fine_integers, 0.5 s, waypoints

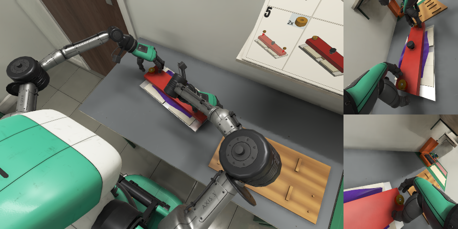R 553 -107 65, -1 0 -100, 49 -87 -1, 60, tips 14 9 124, 24 84 125, 6 85 126, -10 41 63, -22 39 58. L 622 202 66, 1 0 -100, -44 90 -1, 61, tips 15 -9 125, 23 -85 125, 7 -85 125, -10 -41 64, -22 -40 58. Base. Camera 205 -245 783, 33 31 -89, 52 -85 -10
55318,-10720,6450,-30354,-7913,95,5999,1445,929,12406,2360,8384,12531,604,8471,12566,-1028,4095,6345,-2216,3942,5757,62178,20169,6618,-7071,30501,-117,6063,1501,-913,12455,2323,-8460,12501,687,-8492,12490,-993,-4102,6403,-2167,-3952,5799,0,0,0

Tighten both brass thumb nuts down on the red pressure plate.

55007,-10993,9252,-30279,-8182,107,6061,1467,933,12399,2344,8332,12525,609,8495,12569,-1025,3996,6584,-2121,3973,5891,61965,20591,9422,-7345,30445,-119,6101,1536,-915,12454,2319,-8475,12495,682,-8479,12496,-991,-3989,6559,-2129,-3920,5874,9,0,-2
